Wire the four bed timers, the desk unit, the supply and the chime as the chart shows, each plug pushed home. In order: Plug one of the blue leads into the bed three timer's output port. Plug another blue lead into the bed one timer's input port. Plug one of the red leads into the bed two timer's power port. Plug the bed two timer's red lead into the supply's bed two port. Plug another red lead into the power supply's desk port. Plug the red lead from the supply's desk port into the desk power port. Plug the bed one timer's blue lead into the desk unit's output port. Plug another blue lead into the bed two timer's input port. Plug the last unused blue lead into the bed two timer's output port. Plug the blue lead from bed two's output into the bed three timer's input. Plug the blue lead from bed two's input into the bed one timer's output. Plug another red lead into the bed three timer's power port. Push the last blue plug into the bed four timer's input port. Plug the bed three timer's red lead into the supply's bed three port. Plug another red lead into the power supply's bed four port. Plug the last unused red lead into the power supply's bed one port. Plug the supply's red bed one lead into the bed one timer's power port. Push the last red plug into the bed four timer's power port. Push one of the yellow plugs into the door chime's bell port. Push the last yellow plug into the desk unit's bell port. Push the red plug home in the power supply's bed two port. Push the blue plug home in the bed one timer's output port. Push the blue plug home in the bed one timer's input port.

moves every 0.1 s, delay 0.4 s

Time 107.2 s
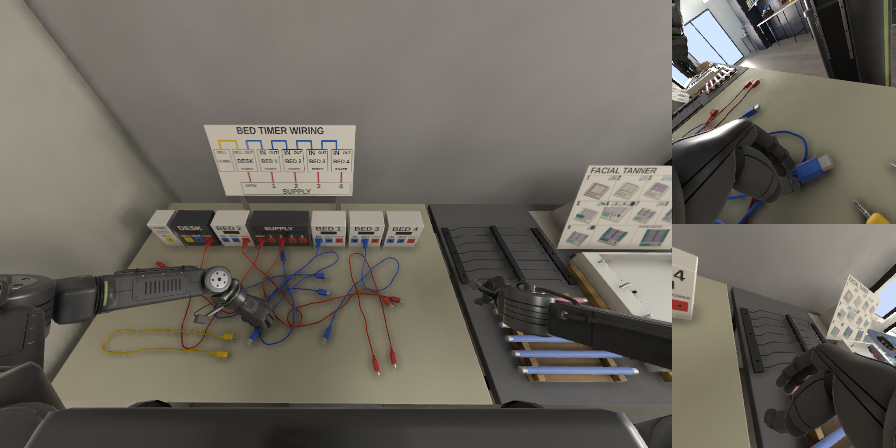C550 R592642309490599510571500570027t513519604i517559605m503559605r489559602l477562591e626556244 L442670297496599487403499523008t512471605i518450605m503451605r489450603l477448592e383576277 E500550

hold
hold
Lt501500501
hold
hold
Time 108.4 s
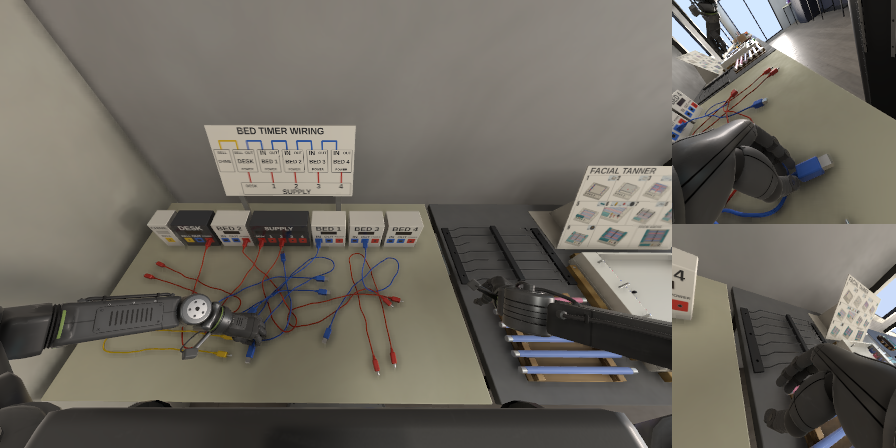C550 R593642309491599510571500570027t513519604i517559605m503559605r489559602l477562591e626556245 L440671289501599486400500493007t513471605i518450605m503451605r489450603l477448592e376573267 E500550

Lt500507500l500495500
L500499499t499501500
hold
L500497500t499498500
L500493500
L499488501
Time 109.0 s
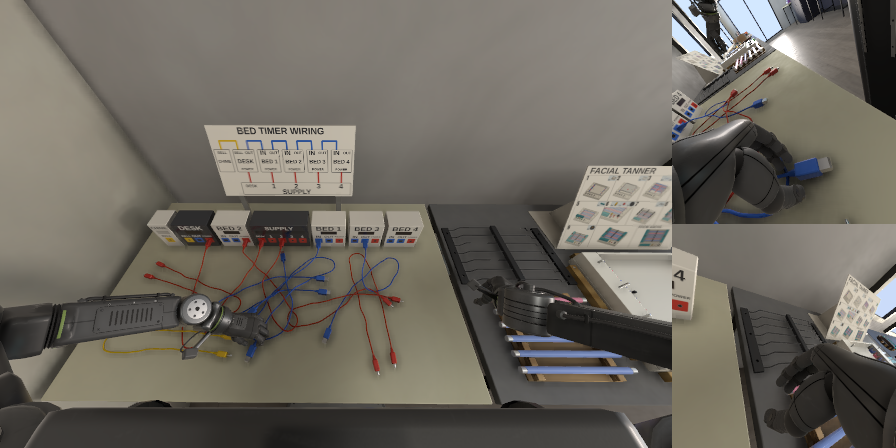C550 R593642309491599510571500570027t513519604i517559605m503559605r489559602l477562591e626556245 L440671289501599486400500493029t514482604i518441605m503441605r489441603l477440592e376573267 E500550

L499482500
L500475500500499500500
L501466500500498501500
L501463504499493503500
L502465510499485507500
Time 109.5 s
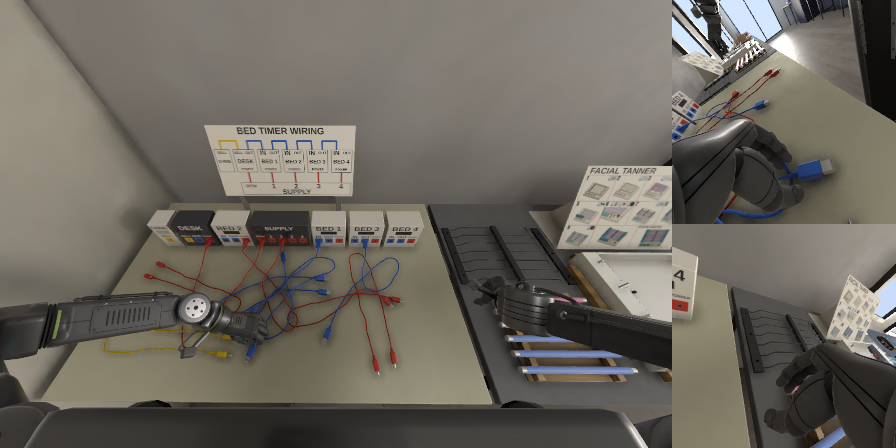C550 R593642309491599510571500570027t513519604i517559605m503559605r489559602l477562591e626556245 L440668289501599486400500493027t513481604i518441605m503441605r489441603l476439592e376572266 E500550

L504474518497474511500
L506484525495463515500
L507492531493455517500
L507497536491450517500e511507525
L506499538490448515500
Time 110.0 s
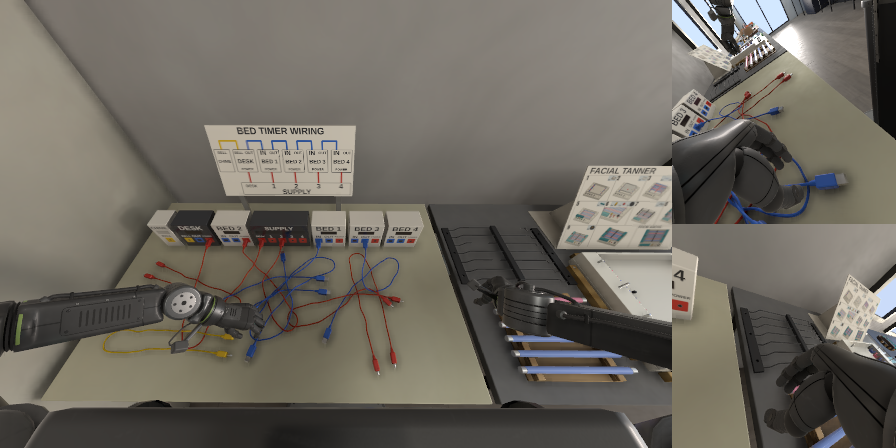C550 R593642309491599510571500570027t513519604i517559605m503559605r489559602l477562591e626556245 L440656291497599485401495484027t513481604i518441605m503441605r489441603l476439592e373565262 E500550

L506500539489447513500
L505500538489447509500
L504500536490447506500
L503500536492447504500
L503500535495447502500e513509518
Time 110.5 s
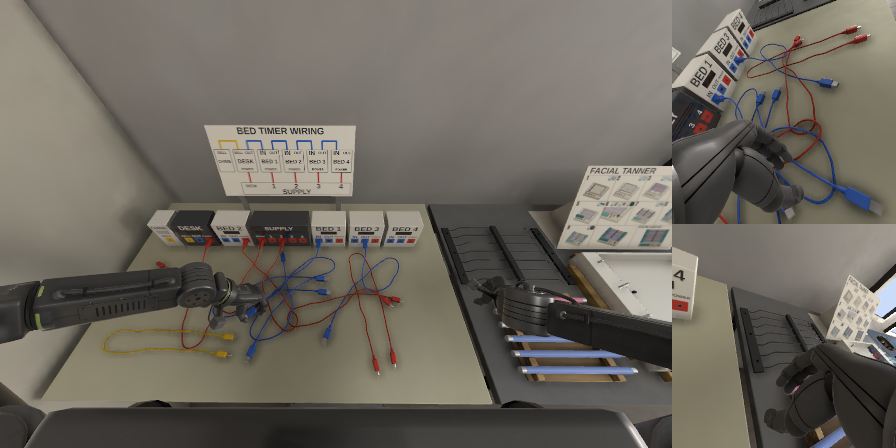C550 R592642309491599510571500570027t513519604i517559605m503559605r489559602l477562591e626556245 L442653303489594469431471434027t513481604i518441605m503441605r489441603l476439592e375565268 E500550

L503500534498447501500e513510516
L503499533501447500500e512509514
L503499532505447501500
L504499532508448503500
L505499531510448506500
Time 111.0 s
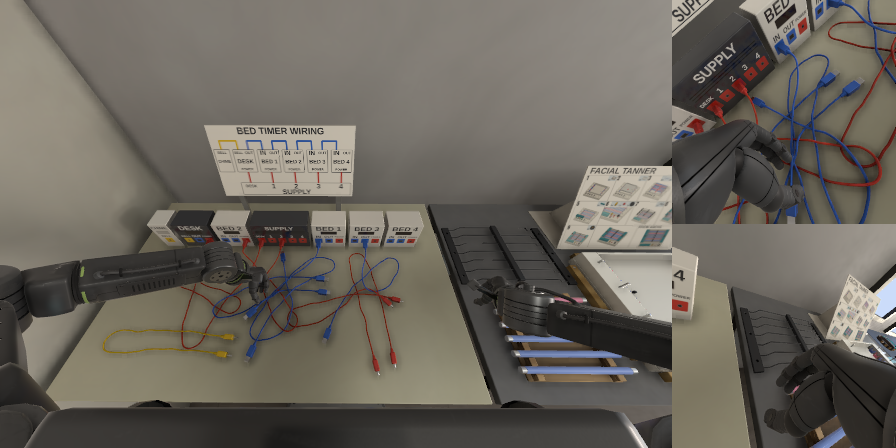C550 R592642309491599510571500570027t513519604i517559605m503559605r489559602l477562591e626556245 L445653317510589456492457410027t513481604i518441605m503441605r489441603l476439592e381570277 E500550

L506499531512448508500e527516525
L507500531512447512500e537507538
L509501530512448515500e553483558
L509506530510449518500e574466571
L507513531509452520500e589463569
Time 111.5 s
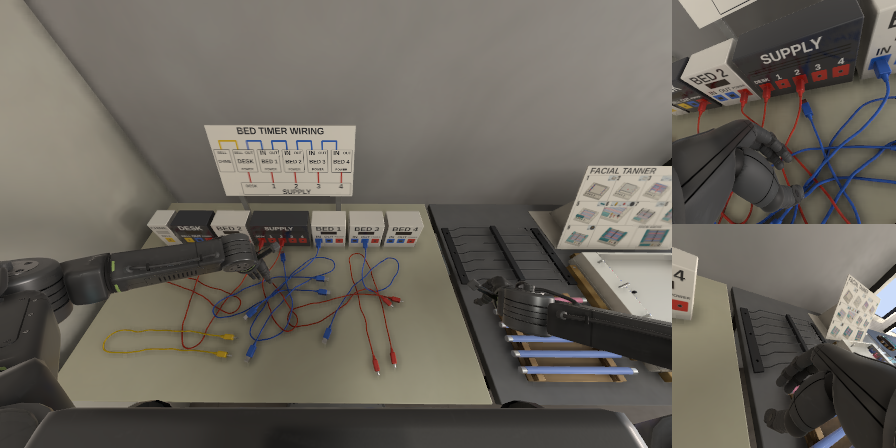C550 R593642309491599510571500570027t513519604i517559605m503559605r489559602l477562591e626556245 L447653331531593479555464424027t513481604i518441605m503441605r489441603l476439592e386575282 E500550

L503516529507458520500e588476552
L501517523505468517500e574492532
L500513515503479511500e552502517
L500508507502489506500
hold
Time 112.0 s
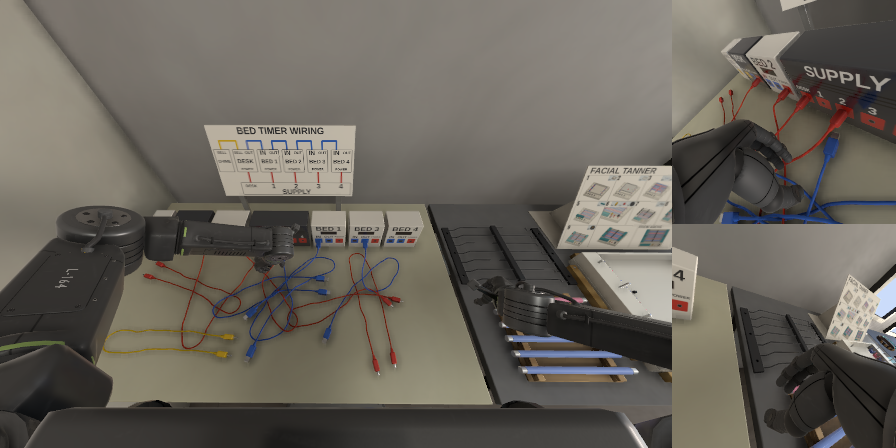C550 R592642309491599510571500570027t513519604i517559605m503559605r489559602l477562591e626556244 L450657343515598508596487475027t513481604i518441605m503441605r489441603l476439592e407570302 E500550

hold
hold
hold
L499502501t500497500i500503500m500503500r500504500l500503500
L499506502t500496499m500501499l500505500
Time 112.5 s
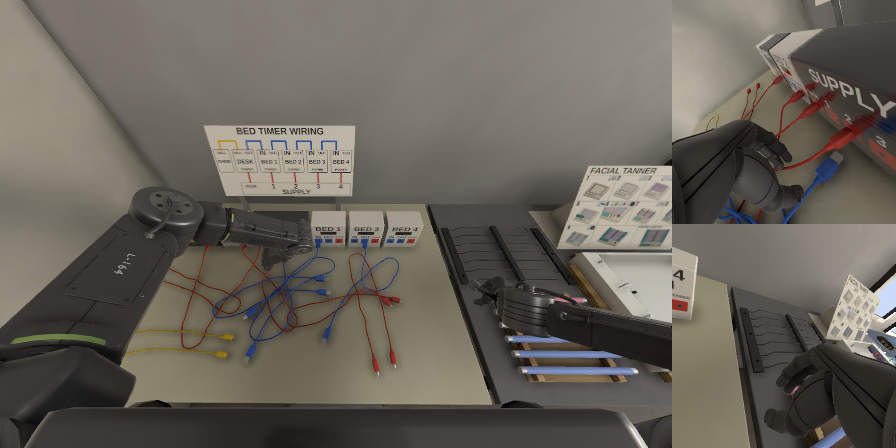C550 R592642308491599510571500570027t513519604i517559605m503559605r489559602l477562591e626556244 L450661348500599514600500498027t513481604i518441605m503441605r489441603l476439592e427569311 E500550

L498512502t501483496i499509498m500505499
L498517502t500497500i500503500m500503500
L498521501t501489497i500506498m500504499
L499521501t499505502i500499501m500500501
L499518500t500495499i500503500m500502500r500505500l501504500
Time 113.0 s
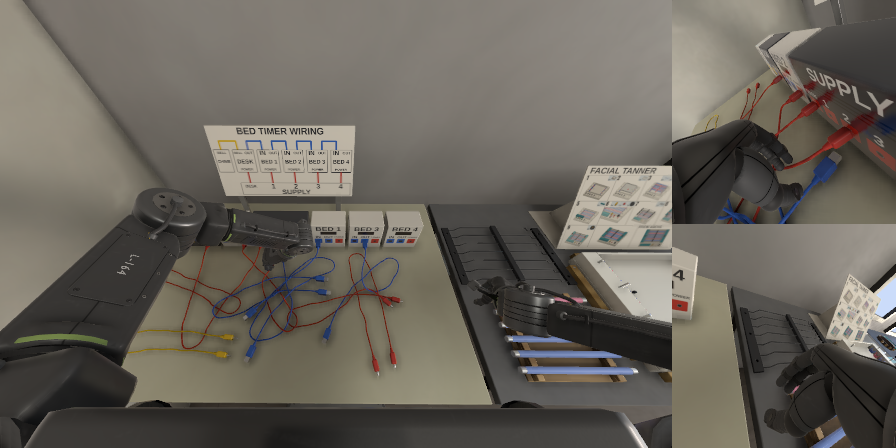C550 R592642308490599510571500570027t513519604i517559605m503559605r489559602l477562591e626556244 L450663349500599514600500498022t513478604i518443605m503442605r489444603l476442592e428569311 E500550

L499513500t501487495i500507498m500504499r500506500l501505500
L499508499t500505501i500497501m500501500r500500499l500499500
L499504499i500494501
Lt499515504i500491502m500498501
Lt499511503i500492502
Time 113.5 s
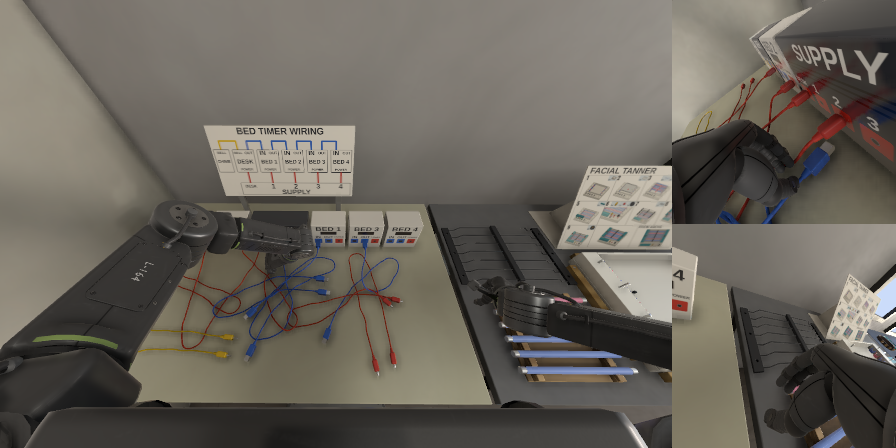C550 R592642308490599510571500570027t513519604i517559605m503559605r489559602l477562591e626556244 L450670350500599514600500498009t513470603i518449605m503446605r489447603l477446592e431575309 E500550

Lt500503501i500493502m500499500
Lt500499500
Li500494501
Lt500498499
Li499496501
